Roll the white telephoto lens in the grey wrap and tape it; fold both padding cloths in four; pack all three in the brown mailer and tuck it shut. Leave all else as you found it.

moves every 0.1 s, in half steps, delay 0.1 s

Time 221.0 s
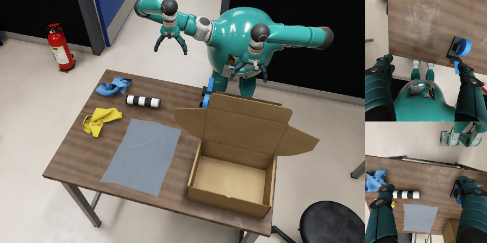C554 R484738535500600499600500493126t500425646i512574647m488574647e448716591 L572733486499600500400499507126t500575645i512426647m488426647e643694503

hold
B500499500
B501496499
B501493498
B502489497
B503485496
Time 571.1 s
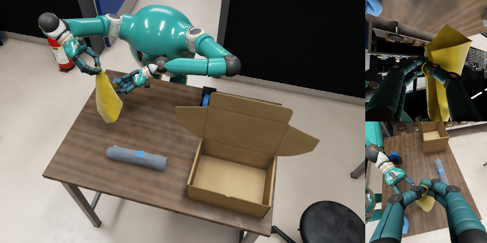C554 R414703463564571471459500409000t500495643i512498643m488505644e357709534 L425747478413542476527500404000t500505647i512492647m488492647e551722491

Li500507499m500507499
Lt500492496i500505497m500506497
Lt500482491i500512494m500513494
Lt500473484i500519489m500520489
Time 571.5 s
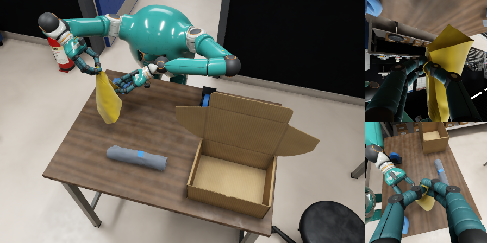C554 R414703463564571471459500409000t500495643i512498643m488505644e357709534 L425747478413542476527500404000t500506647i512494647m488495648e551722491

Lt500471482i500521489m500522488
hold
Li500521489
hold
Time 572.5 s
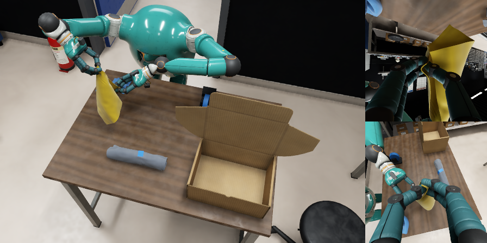C554 R414703463564571470458500409000t500495643i512498643m488505644e357709534 L425748478413542476527500404000t500503646i512495647m488495647e551722491

R492504507505512498500 L497498501502502496500
R491504509507514499500 L497496501500502496500
R488504510510516498500 L497496501501502494500
R486504513510520498500 L497496501502502492500
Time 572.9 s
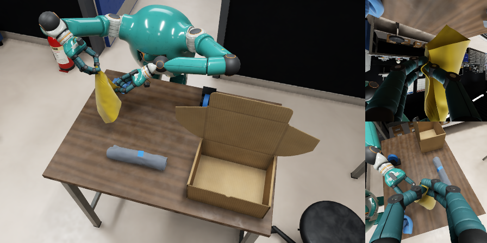C554 R412704464562571468450504413000t500495643i512499643m488504644e354709537 L424747478414545477526500403000t500503646i512495647m488495647e550721491

R486506515510524498500 L497496501502502492500
R486506515511526497500 L496494503502502492500
R484506514513524497500 L497494501502502492500
R485506512513524497500i500489494 L496494500503502490500
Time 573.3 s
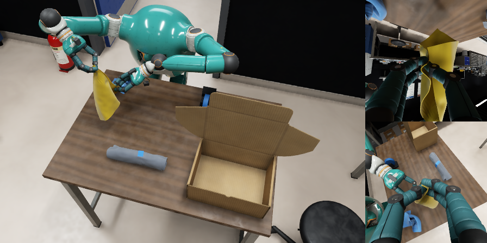C554 R409705467558573463436512424000t500495643i512499643m488504644e350709541 L424746479416550479524500403000t500503646i512495647m488495647e548718491

R486506513513524497500 L496496503503502490500
R484506514513526497500 L497494501500502491500
R484506514513526497500 L497494501502502492500
R486508513513524497500 L496494500502502492500
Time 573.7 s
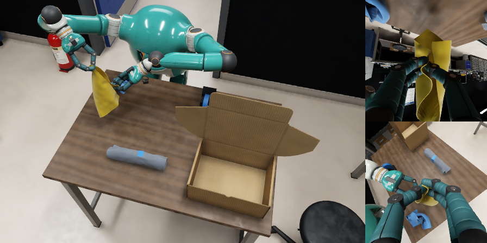C554 R406706470553575461426519436000t500495643i512499643m488504644e347708545 L423745479419555481523500403000t500503646i512495647m488495647e545716491

R486508513513524497500 L495494502502502492500
R485506512513526497500 L496494503502502492500t500474483
R485506512511526497500e492488520 L497494501502502492500
R485508512511524497500 L497494501500504491500
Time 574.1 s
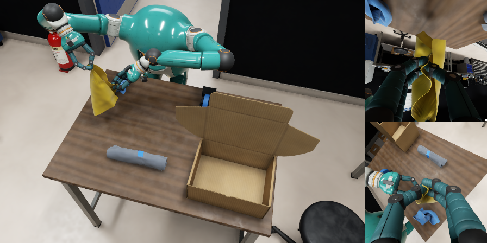C554 R402708473546578458414526456000t500495643i512499643m488504644e345707548 L422744479423561483521500402000t500503646i512495646m488495647e542714490

R485508512511524497500 L497494501501502489500
R485510512512524495500 L496494503501502489500
R485508512510524494500 L495494502498502490500
R485508512510526494500 L495494502498502490500
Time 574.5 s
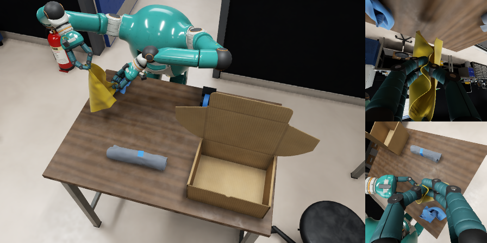C554 R399710475541580456409532474000t500495643i512500643m488503644e343706552 L422743480427566485519499402000t500503646i512496646m488495647e539712490

R485508512510526494500 L497494501498502490500e485484503
R486508511511524492500 L497494501498502490500
R486508511511524492500 L497494501498502490500
R486508511510526494500 L496492503500504491500
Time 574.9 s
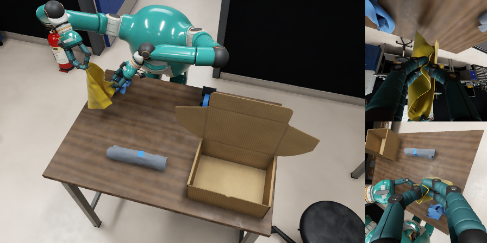C554 R396712478537582455408538494000t500495643i512500643m488503644e341706555 L421742480432572485518497402000t500503646i512496646m488495647e535709490

R485508512510526494500 L495492502497504492500
R485510512510524494500 L495494502497502492500
R485510512510524494500 L497494501498502490500
R486510511510526494500 L496494503498502490500
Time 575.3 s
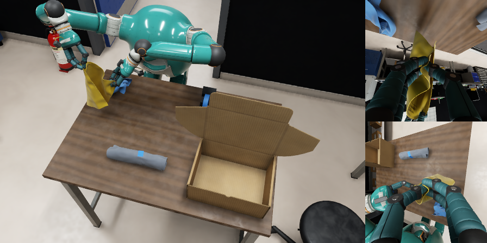C554 R392714480533583455411543515000t500495643i512500643m488503644e339707558 L420740481436576486515494401000t500503646i512496646m488495647e531707490

R486508511511526492500 L496494503498502490500
R486508511511524492500 L497494501498502490500
R486510511510524494500 L496494500500502491500
R484510510510526494500 L495494502500502491500
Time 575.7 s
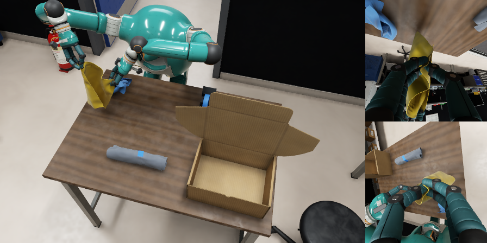C554 R389716483529585456418546534000t500495643i512500643m488502644e338707561 L420739481442580486513492401000t500503646i512496646m488495647e527705491

R484508510510526494500e497494514 L496494503498502490500
R486508511510524494500 L496494503498502490500
R486510511511524492500 L497494501498502490500
R484510510511526492500 L496494500498504490500
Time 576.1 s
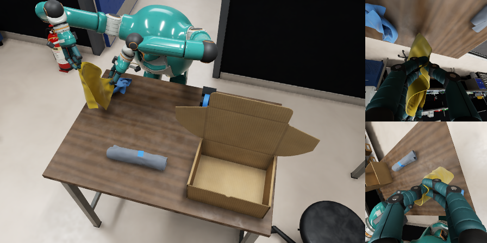C554 R386717484525587457427546550000t500495643i512500643m488502644e337706563 L419738481447583486511491401000t500503646i512496646m488495647e523703491

R484510510510526494500 L496492500498504490500
R486510511510526494500 L496494503496504491500
R486510511507526495500 L496494503496506491500
R486508511507526495500 L497494501496506491500
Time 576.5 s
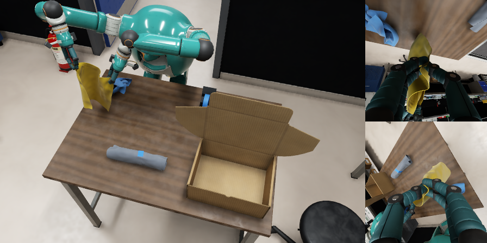C554 R382720487522589459440545566000t500495643i512500643m488502644e336707565 L418736482452587487508489401000t500503646i512496646m488495647e519701492

R484508510508526493500 L496494503496506491500
R485510508508526493500 L496494503495506493500
R485512508507526495500 L497494501496506491500
R486510509507526495500 L497494501496506491500
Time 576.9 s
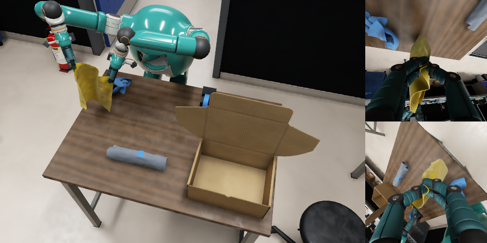C554 R379722489518590460459544580000t500495643i512501644m488502644e335707567 L418735482458589486502485401000t500503646i512496646m488495647e515699493

R486508509508526493500 L496494500496506491500
R486510509510526494500t500519489 L495494502494506490500
R484510510509524496500 L496494503494506490500
R485510508507524495500 L497494501495508493500
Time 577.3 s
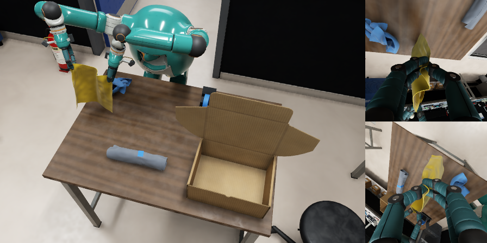C554 R376724491515592463478540589000t500496643i512502644m488502644e334708569 L417734482464592484496482402000t500503646i512497646m488495647e511698494

R486510506506526492500 L496494498495506493500
R486510506508526493500i500485492m500486493 L497494501496506491500
R484510510507526495500e499496511 L496494503496506491500
R484510510507526495500 L496494503496506491500
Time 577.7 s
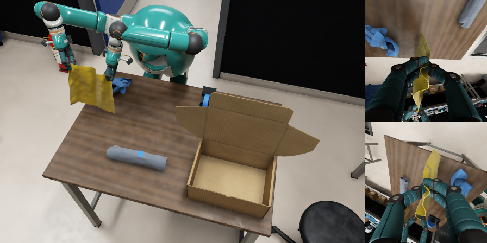C554 R372726493513593466497535594000t500496643i512502644m488502644e334709570 L416733482468593482490478403000t500502645i512497646m488495647e507696496

R486510509507526495500t500519488 L497494501496506491500
R486510506507524495500 L497494501496506491500
R487508504507520495500 L497494501495506493500
R491506504505516496500 L497496501496504495500
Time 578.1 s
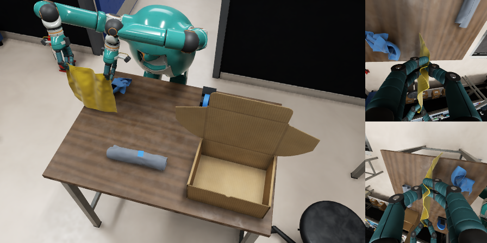C554 R369729495510594468516530594000t500496643i512502645m488502644e333709572 L416731483474595481484476404000t500502645i512497646m488495647e503695497

R493504505504514497500 L497498501497504496500
L500498500499502497500
hold
hold
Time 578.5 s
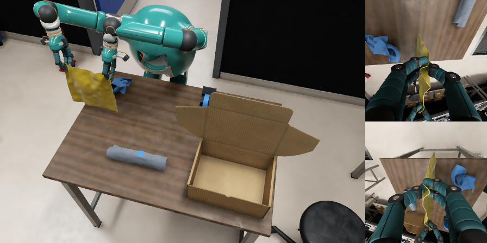C554 R367730496510595470526527593000t500496643i512502645m488502644e333709572 L415731483476595479481475405000t500502645i512497646m488495647e502694498

hold
hold
hold
R500502500501504498500
